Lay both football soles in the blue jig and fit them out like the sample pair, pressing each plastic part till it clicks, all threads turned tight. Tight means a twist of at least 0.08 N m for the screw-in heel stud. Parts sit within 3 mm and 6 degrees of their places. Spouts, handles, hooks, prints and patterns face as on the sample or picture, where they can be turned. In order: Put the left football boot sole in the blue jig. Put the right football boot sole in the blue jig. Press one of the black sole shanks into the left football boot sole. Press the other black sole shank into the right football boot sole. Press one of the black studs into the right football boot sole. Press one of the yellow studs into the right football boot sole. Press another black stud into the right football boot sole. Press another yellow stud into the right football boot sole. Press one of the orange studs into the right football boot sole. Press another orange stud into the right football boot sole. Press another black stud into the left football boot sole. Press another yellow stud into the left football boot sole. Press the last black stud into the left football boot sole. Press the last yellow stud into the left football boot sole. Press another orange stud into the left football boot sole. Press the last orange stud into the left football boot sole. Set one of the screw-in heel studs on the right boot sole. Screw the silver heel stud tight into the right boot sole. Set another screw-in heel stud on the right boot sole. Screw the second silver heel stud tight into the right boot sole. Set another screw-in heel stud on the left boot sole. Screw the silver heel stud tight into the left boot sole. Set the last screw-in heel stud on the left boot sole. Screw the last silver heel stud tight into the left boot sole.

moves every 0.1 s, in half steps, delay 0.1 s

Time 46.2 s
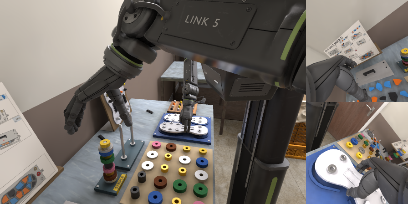C524 R542631464494600501473500404051t513508605i520571605m505572605r491536547l482535543e557532534 L475543328500600500600500503081t513510603i518411604m503410605r489410602l476412586e553510278

R500512500
R500510500
R500508500
R498506501501500502500
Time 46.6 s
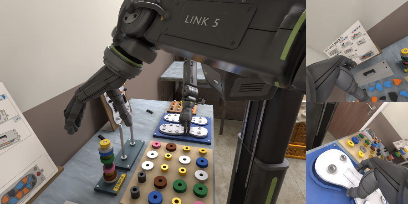C524 R542633464495600502473500404051t513508605i520571605m505572605r491536547l482535543e556534534 L475543328500600500600500503081t513510603i518411604m503410605r489410602l476412586e553510278

R500506500500500504500
R500506500501500506500
R502506499
R504504498502500504500
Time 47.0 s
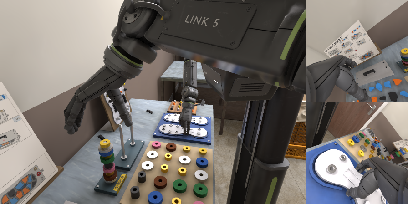C524 R542635464494600502473500404051t513508605i520571605m505572605r491536547l482535543e556535534 L475543328500600500600500503081t513510603i518411604m503410605r489410602l476412586e553510278

hold
hold
hold
R502498499
